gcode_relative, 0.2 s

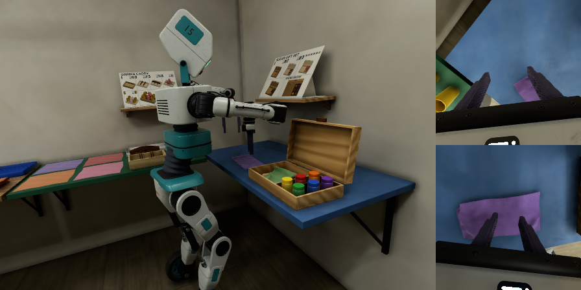R 410 -64 874, 0 0 -100, -54 -84 0, 50. L 458 193 958, 0 0 -100, 71 -70 0, 89. Base. Camera -398 -1081 1234, 49 84 -23, 85 -51 -8

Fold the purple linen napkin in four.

T1 G91 G1 X-3.7 Y13.8 Z-2.1 A-0.1 B0.0 C7.5 S49.7
T2 G91 G1 X-6.1 Y11.9 Z9.0 A0.4 B0.1 C-4.1 S96.5
